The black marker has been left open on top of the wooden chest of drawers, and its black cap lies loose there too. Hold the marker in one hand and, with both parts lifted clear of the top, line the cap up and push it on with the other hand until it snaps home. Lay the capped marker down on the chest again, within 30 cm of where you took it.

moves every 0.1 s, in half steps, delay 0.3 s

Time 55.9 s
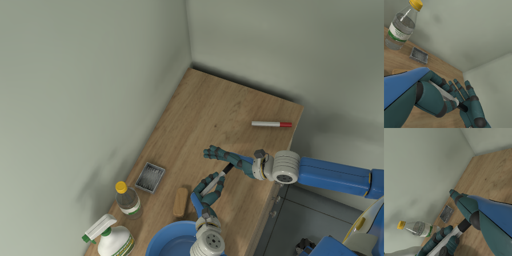C561 R489818391410517459471549582029t555604574i527643597m505653602e620798370 L496817387558508581573451452004t515463623i524445626m506444625e529793266

hold
hold
R497492492
R509494505
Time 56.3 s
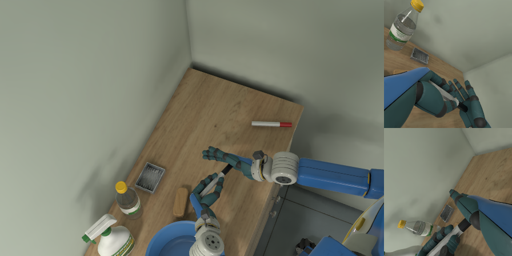C561 R488818390411517459471549582029t555604574i527643597m505653602e620798371 L495817387558509581573451453004t515463623i524445626m506444625e529793265

R524496523
R538500537
R551502544500498502500
R559500545498492504500e561486579
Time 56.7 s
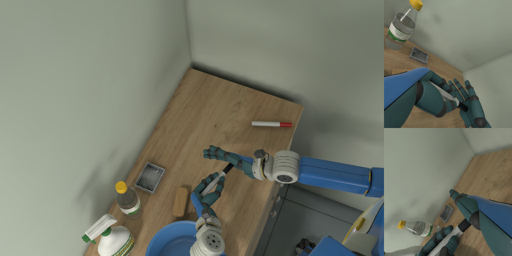C561 R490818391411516458471549582029t555604574i527643597m505653602e621798372 L496817387558508581573451452004t515464624i524445626m506444625e529793266

R560498537493482509500e567468616
R559496531490474513500e564446646
R557498527491476511500e552434641
R550498522493482509500
